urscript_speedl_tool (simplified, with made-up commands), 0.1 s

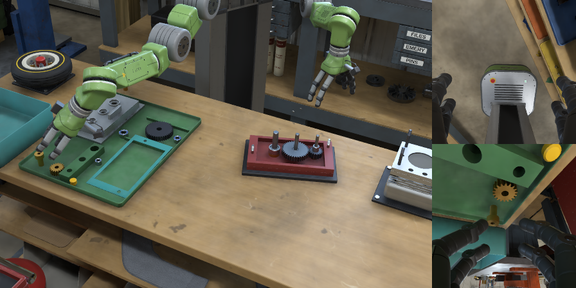R -420 891 1185, -61 79 5, -7 1 -100, 38, tips 18 -27 147, 18 27 147, -18 27 146, -18 -27 146. L 395 952 1564, 0 100 0, -84 0 -54, 126, tips 18 74 147, 18 -74 147, -18 -74 147, -18 74 147. Base. Camera 984, 1 60 80, 100 -2 0

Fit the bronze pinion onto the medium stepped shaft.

right: speedl(in_tool([0.032, -0.007, 0.038, 0.03, 0.04, 0.06]), a=5)
right: rq_move(179)
right: set_thumb([0.000, 0.000, 0.000])
right: set_index([0.000, 0.000, 0.000])
right: set_middle([0.000, 0.000, 0.000])
right: set_ring([0.000, 0.000, 0.000])
left: speedl(in_tool([0.000, 0.000, 0.000, 0.00, 0.00, 0.00]), a=5)
left: rq_move(0)
left: set_thumb([0.000, 0.000, 0.000])
left: set_index([0.000, 0.000, 0.000])
left: set_middle([0.000, 0.000, 0.000])
left: set_ring([0.000, 0.000, 0.000])
set_base([0.000, 0.000, 0.00])
